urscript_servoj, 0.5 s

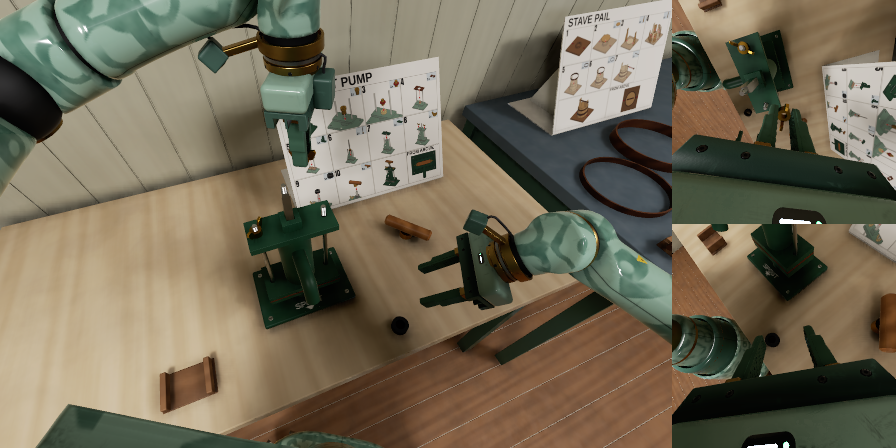R joints 43 49 -53 114 -115 74 -66, 406 -108 114, -3 67 -74, 100 3 0, 54. L joints 98 28 -74 98 -138 135 111, 479 113 312, -1 1 -100, 100 3 -1, 17. Torso joints 315. Base. Head 9 52. Camera 150 11 583, 61 10 -79, 16 -99 0
servoj([0.7582, 0.8477, -0.9315, 1.9810, -2.0152, 1.2996, -1.1602]) # right
rq_move(130) # right
servoj([1.7119, 0.4847, -1.2973, 1.7035, -2.4047, 2.3553, 1.9443]) # left
rq_move(216) # left
set_torso([0.315])
set_base([0.000, 0.000, 0.0000])
set_head([0.1578, 0.9076])

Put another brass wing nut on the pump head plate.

servoj([0.7586, 0.8488, -0.9303, 1.9831, -2.0143, 1.2999, -1.1594]) # right
servoj([1.6197, 0.4366, -1.3244, 1.8193, -2.4058, 2.2567, 2.1264]) # left
rq_move(255) # left
